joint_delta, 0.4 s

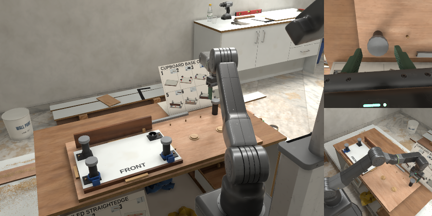R joints 20 65 34 0 81 -26, 712 -309 956, 0 0 -100, -10 99 0, 66. Torso joints 479. Base. Camera -508 520 1671, 81 -33 -48, -39 -92 -3

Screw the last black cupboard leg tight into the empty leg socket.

R499505508500488506500 B500500500
